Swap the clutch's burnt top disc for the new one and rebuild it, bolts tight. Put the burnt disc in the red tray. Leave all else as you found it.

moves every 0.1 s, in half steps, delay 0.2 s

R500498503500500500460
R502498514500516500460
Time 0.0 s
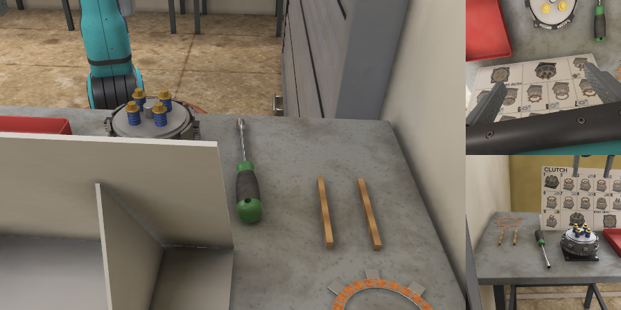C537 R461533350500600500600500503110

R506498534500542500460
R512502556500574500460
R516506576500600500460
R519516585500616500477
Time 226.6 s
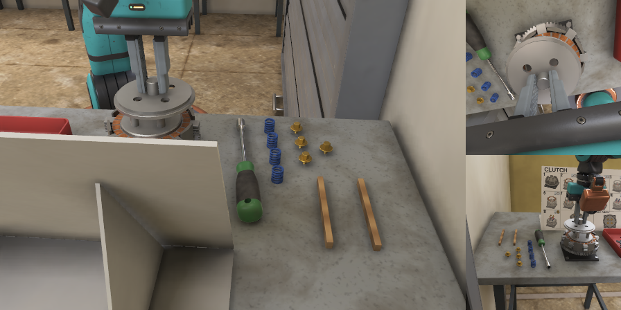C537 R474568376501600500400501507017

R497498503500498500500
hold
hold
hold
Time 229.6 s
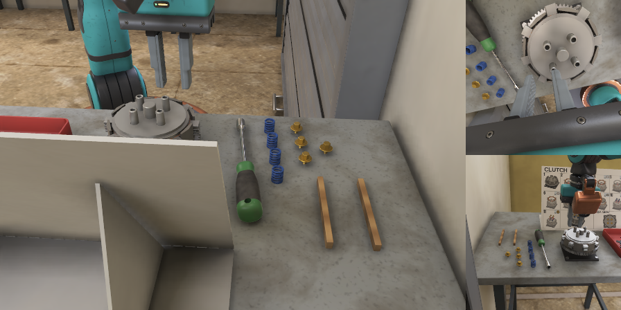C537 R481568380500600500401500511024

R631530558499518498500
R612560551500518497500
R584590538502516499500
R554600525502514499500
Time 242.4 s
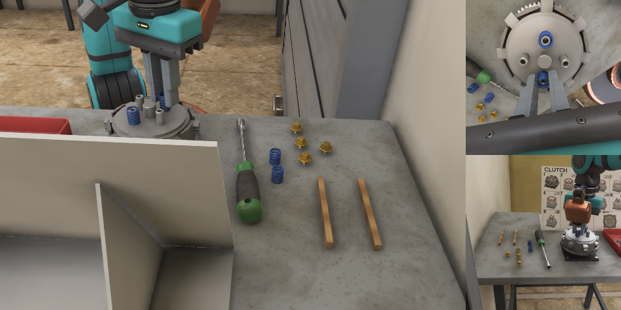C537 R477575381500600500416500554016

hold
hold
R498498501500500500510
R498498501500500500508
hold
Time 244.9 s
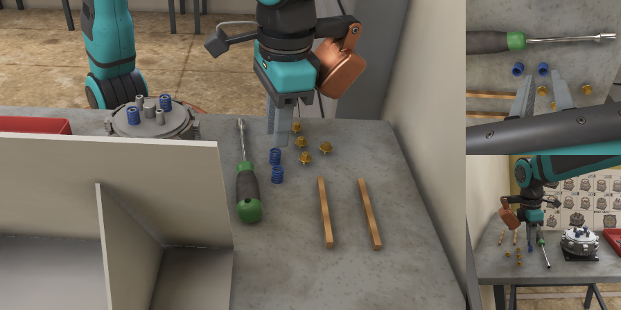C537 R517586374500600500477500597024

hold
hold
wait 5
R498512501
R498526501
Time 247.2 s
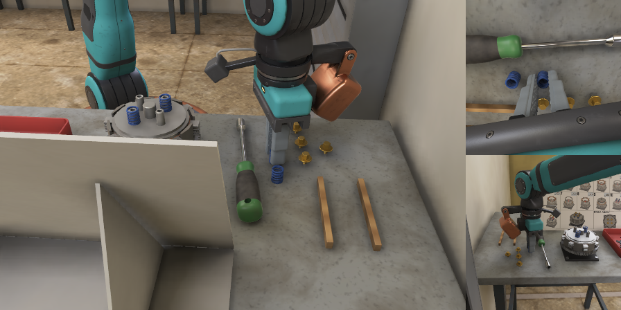C537 R517594374500600501478500598016

R493416501500526500500
R487390501500536500500
R470378500500544500500
R451378498500548500500
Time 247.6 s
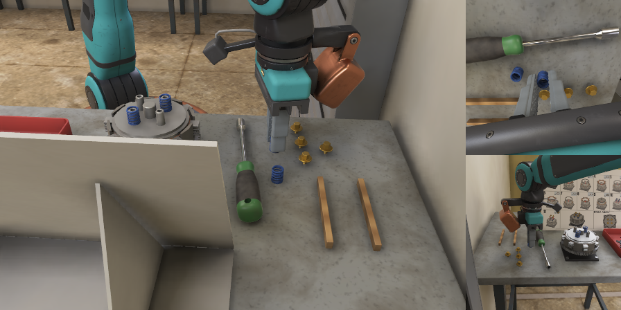C537 R516587374500600500487500599016

R419400496500550500500
R393428496500550500500
R373458495500552503500
R364480494500550503500
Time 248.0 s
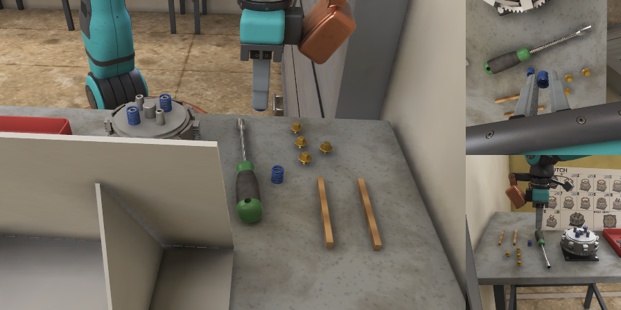C537 R508569374501600500513500599016

R364496494500550503500
R371506496498546501500
R398516496498538501500
R428522500498528501500
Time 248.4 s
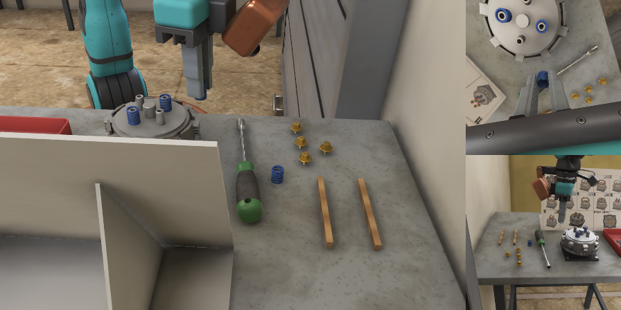C537 R488566372500600500539500592016

R459520499
R482512500500508500500
R493502501500504500500
hold
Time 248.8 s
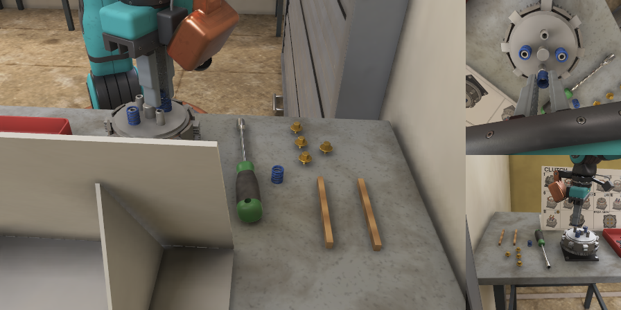C537 R477569372500600500553500585016

hold
hold
R498502501
R498506501
R498514501
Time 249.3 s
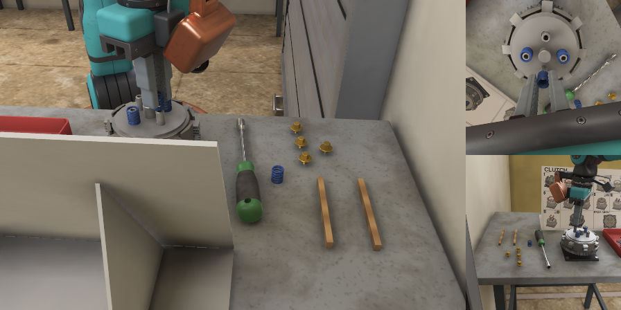C537 R476569372500600500554500584016

R500522503
R500528503
R498532501
R498522501
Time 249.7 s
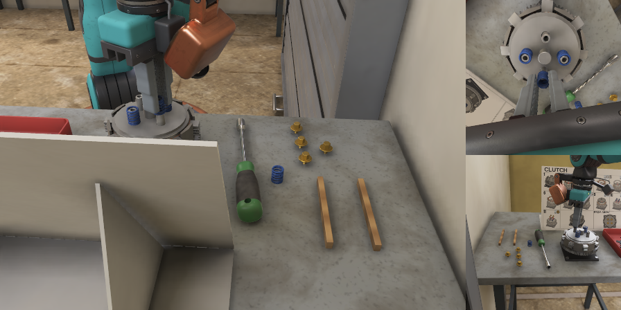C537 R476572372500600500554500584016

hold
hold
hold
hold
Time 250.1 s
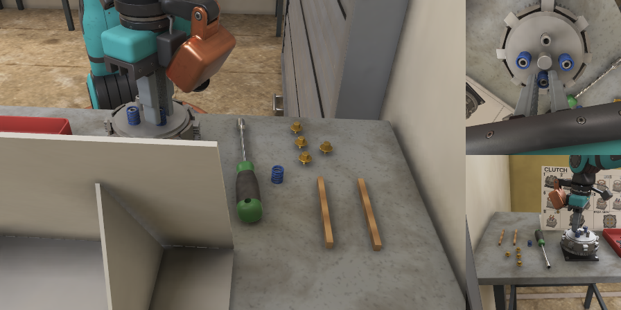C537 R476576372500600500554500584016

R498498501500500500510
R498498501500500500509
hold
hold
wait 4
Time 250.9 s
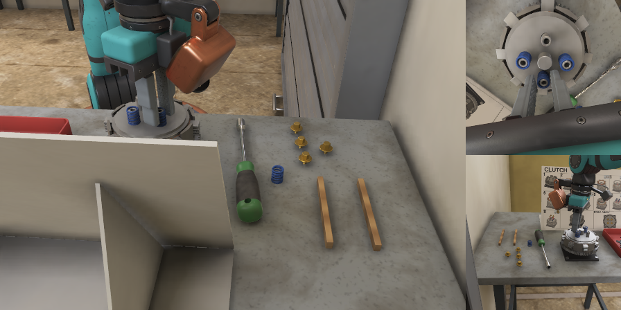C537 R476576372500600500554500584021

R500486503
R500466503
R520450498
R552446492
R587456484
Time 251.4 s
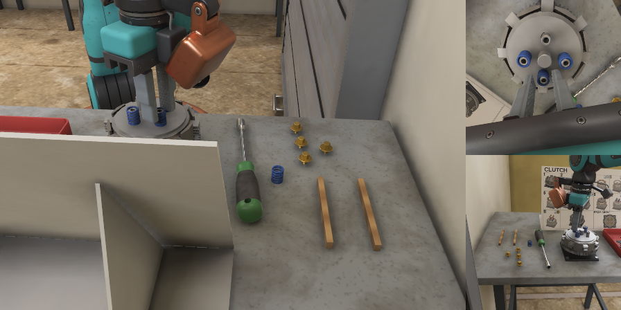C537 R476573372500600500554500584025

R613472480
R626486477
R632496477
R628514478
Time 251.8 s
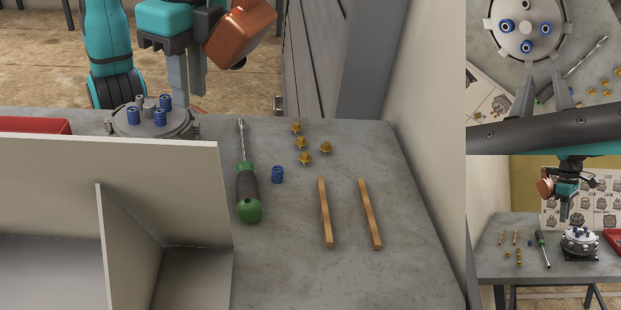C537 R490567369500600500554500584025

R618540479
R597566484
R569590490
R540592494
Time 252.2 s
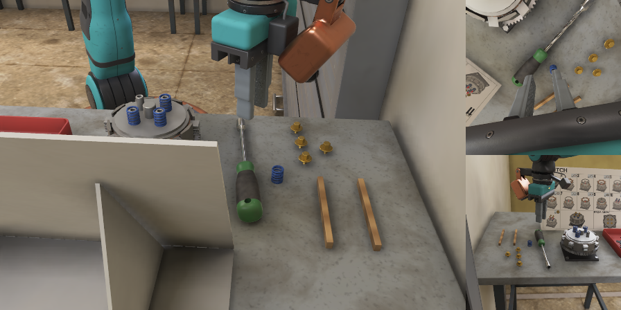C537 R509570365499600500554500584025

R520580498
R507556499
R501530502
hold
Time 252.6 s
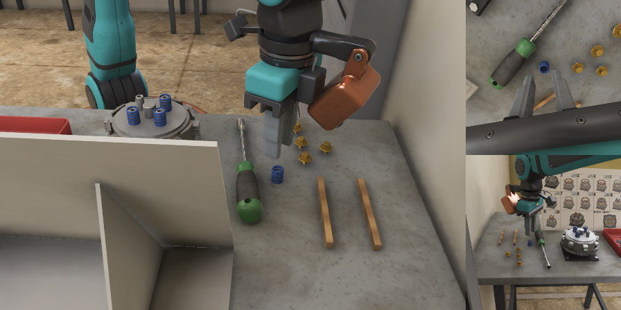C537 R517584364500600500554500584025

hold
hold
hold
R498512501
R498528501
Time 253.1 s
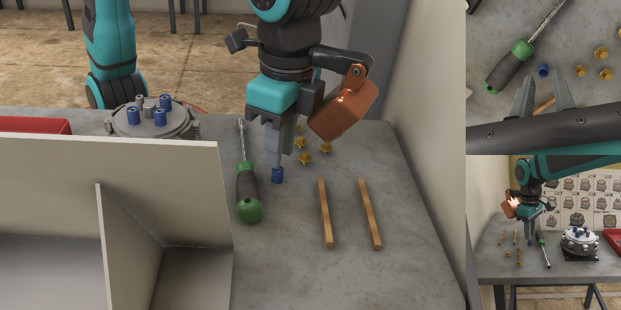C537 R517587364500600500554500584025

R498538501
R498538501
R497528503
hold
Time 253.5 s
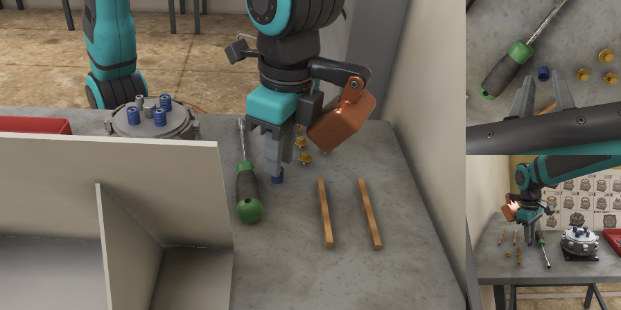C537 R517591364500600500554500584025

R498504501
hold
R498498501500500500475
R498498501
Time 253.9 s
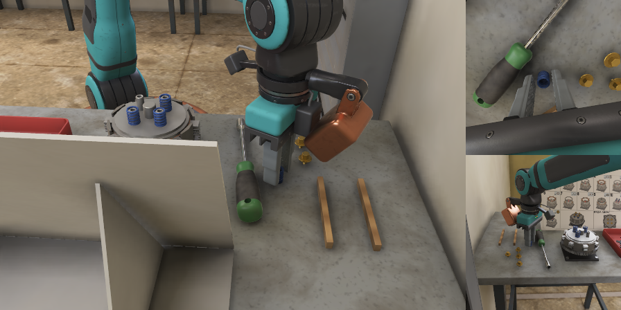C537 R517594364500600500554500584025

hold
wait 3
R498476501
R498450501
R494414502
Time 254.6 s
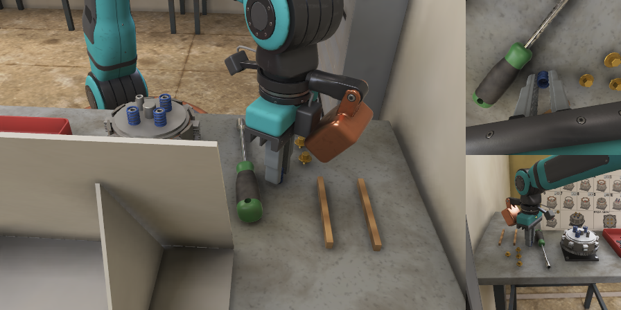C537 R517594364500600500554500584016

R487390506
R471376512
R452378518
R423400528
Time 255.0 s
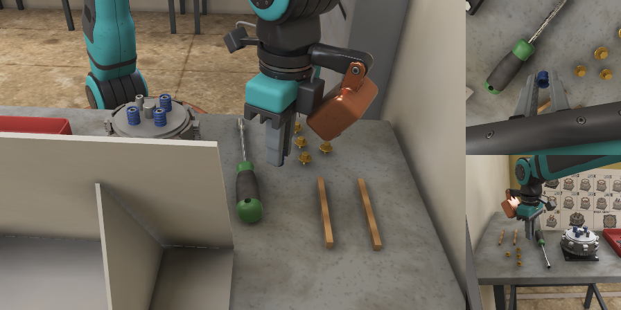C537 R516584364500600500554500584016

R398430539
R380460545
R369480548
R365490549
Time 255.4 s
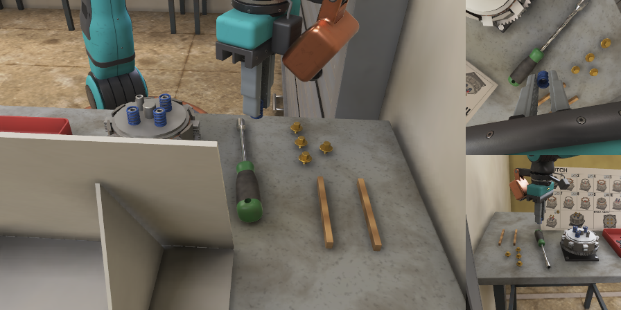C537 R507568367500600500554500584016

R365496549
R369500548
R378506546
R404516536
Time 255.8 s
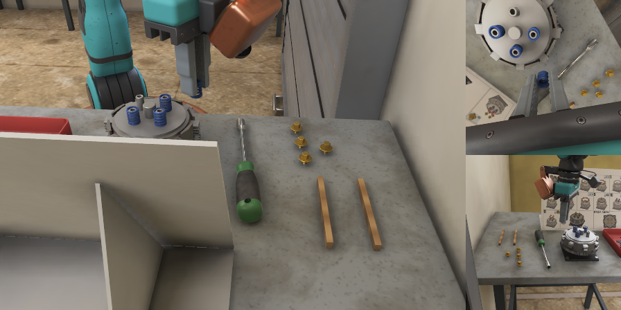C537 R489566374501600500554500584016

R432522525
R462520515
hold
hold
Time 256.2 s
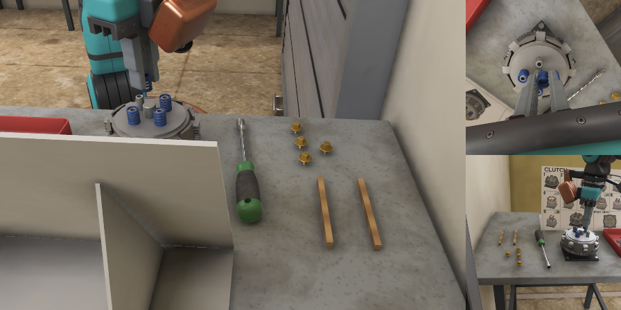C537 R470568381500600500554500584016

hold
hold
hold
hold
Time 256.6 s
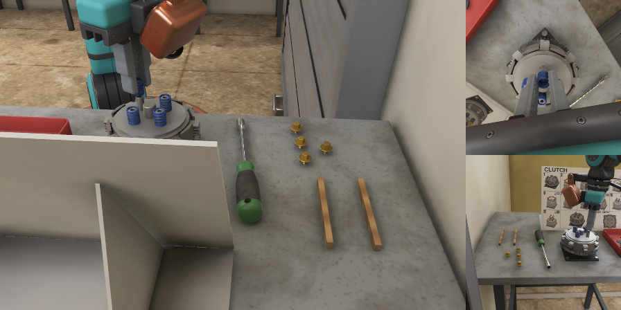C537 R468569381500600500554500584016

hold
hold
R501500502
hold
hold
R498498501
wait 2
R498500501
R500504503
R500514503
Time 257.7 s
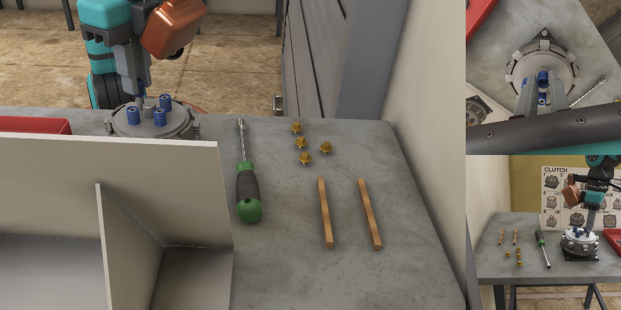C537 R468570381500600500554500584016

R500522503
R498528501
R498528501
R498520501
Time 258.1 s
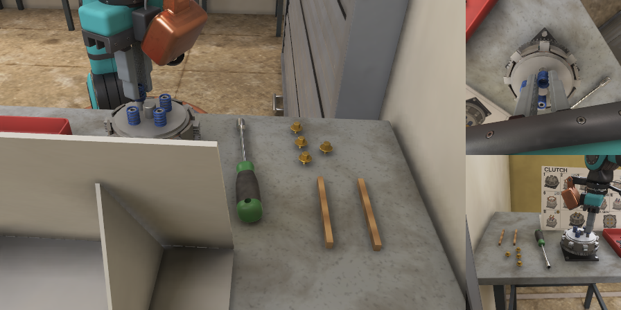C537 R468572382500600500554500584016

hold
hold
hold
R500498503500500500510
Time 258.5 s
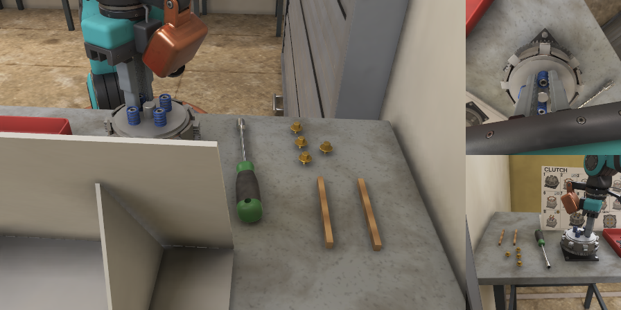C537 R468576381500600500554500584016

R500498503500500500508
R500494503500498500500
R501474502500494500500
R510454499500482500500
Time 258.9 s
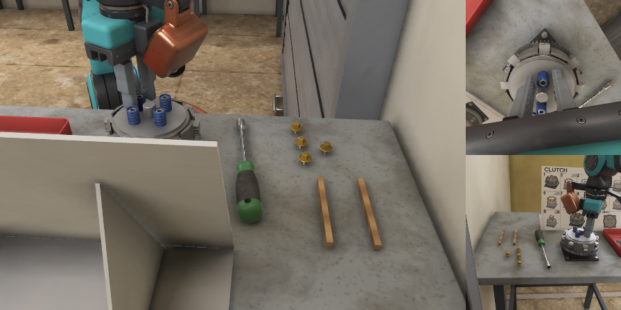C537 R468576382500600500554500584026

R544446496500450500500
R584450490499416498500
R618466486500390500500
R637480483500376500500
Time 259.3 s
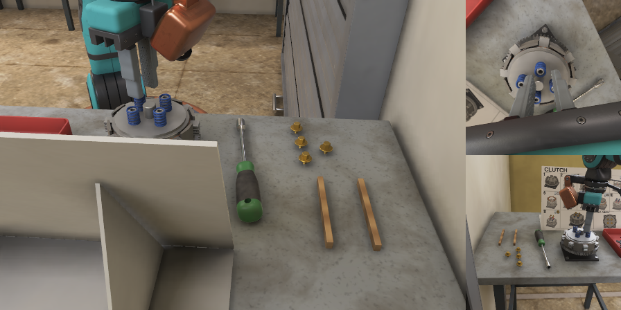C537 R471570381500600500541500591024

R646492484500370500500
R648496484500368500500
R648498484502368499500
R648502484502368499500
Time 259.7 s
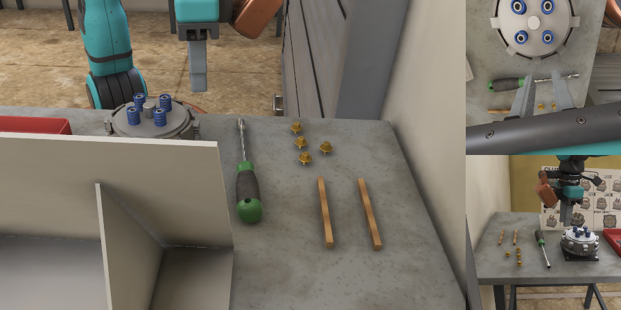C537 R492567378499600500476500597024

R644516485502368499500
R634538486500368497500
R606568490500372497500
R576592492499380498500
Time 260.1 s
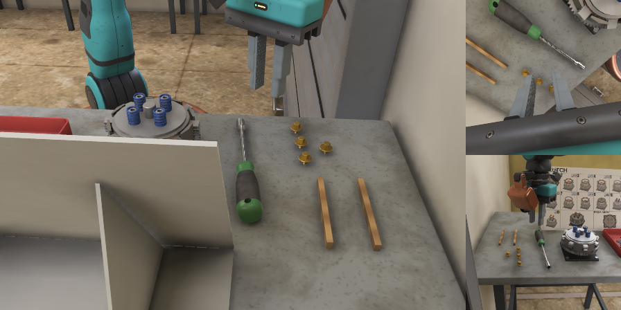C537 R513567376499600500423499564024

R543592497500400500500
R521576500500422500500
R508548501500452500500
hold
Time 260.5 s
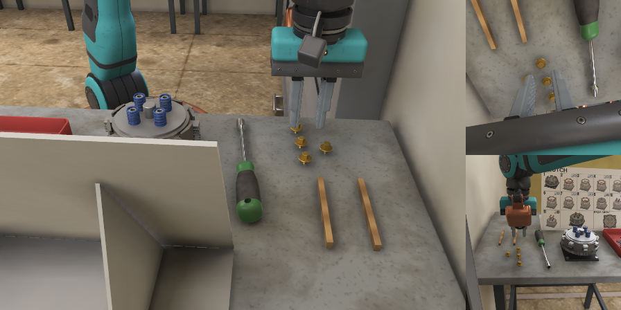C537 R527580374500600500400500503024

R498508501499490498500
R498500501
hold
hold
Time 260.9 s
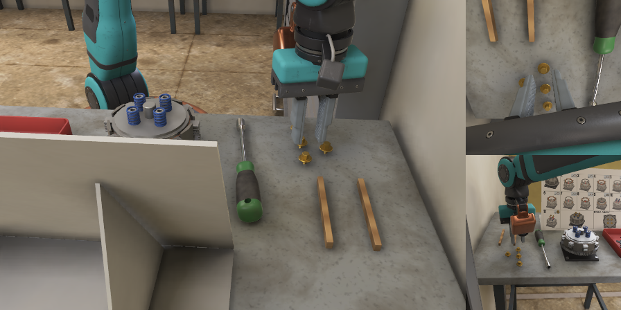C537 R528586374500600500402500482024

R498512501
R498526501
R498538501
R498538501
R497528503
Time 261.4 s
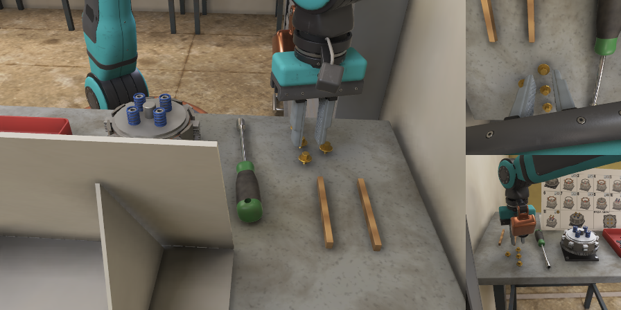C537 R528588374500600500402500482024

R497516503
hold
hold
hold
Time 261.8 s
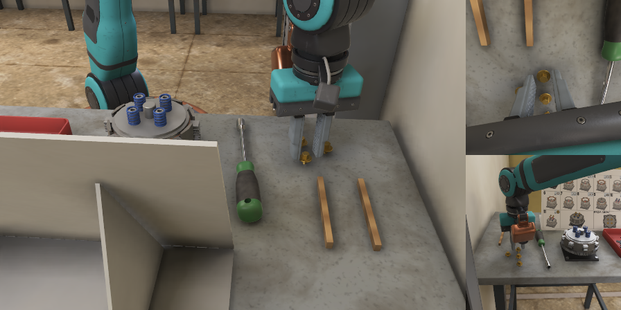C537 R528593374500600500402500482024

R498498501500500500476
hold
hold
hold
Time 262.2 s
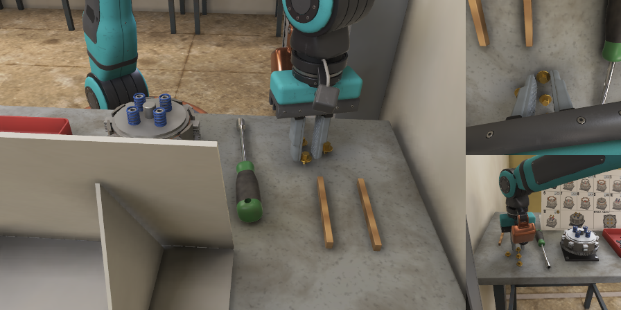C537 R528593374500600500402500482010

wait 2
R498476501
R498450501
R496414501
R489390502500502500500
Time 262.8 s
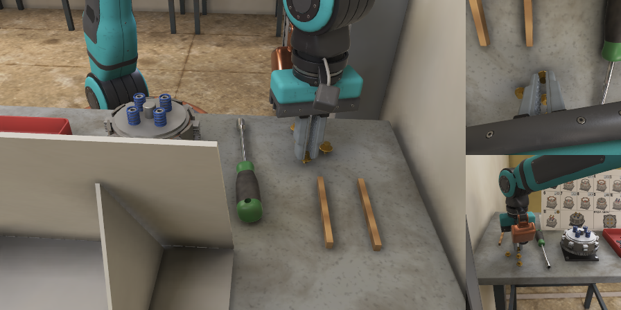C537 R528592374500600500402500482009

R472376501
R453374501
R423396501
R397424500
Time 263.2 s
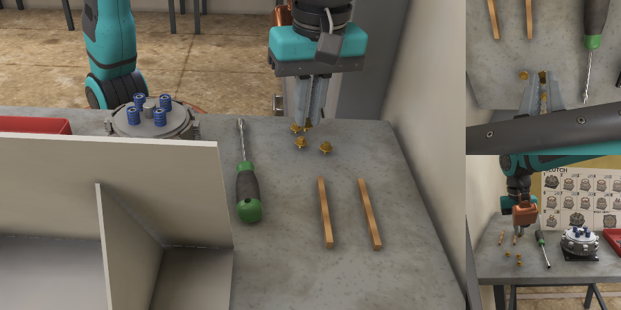C537 R526576374500600500402500483009

R375454498500502500500
R364476497
R360488498
R357494498
